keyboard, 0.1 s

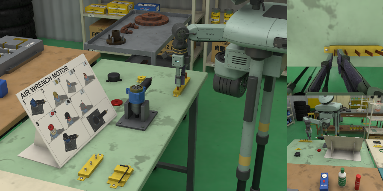R 155 847 1829, 0 100 0, 35 0 94, 13. Base. Camera 905, -1 45 89, 100 1 0

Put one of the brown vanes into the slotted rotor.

> x13
